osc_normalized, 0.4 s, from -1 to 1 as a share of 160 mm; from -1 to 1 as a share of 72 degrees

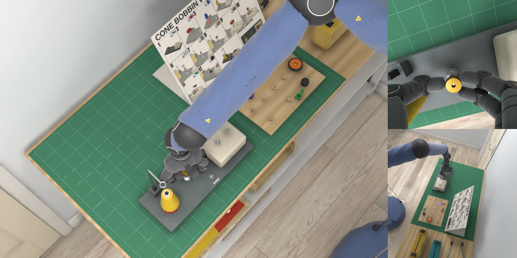R 866 27 910, 0 0 -100, -73 -69 0, 21, tips 0 -23 159, 15 21 160, -15 21 161. Base. Camera 603 506 2366, 18 -39 -90, -95 -30 -6

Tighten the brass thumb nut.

[0.000, 0.001, -0.003, -0.002, 0.002, 0.276, 0.82, 0.000, 0.014, -0.006, 0.000, -0.015, -0.002, 0.000, -0.040, 0.000, 0.000, 0.000, -0.001]
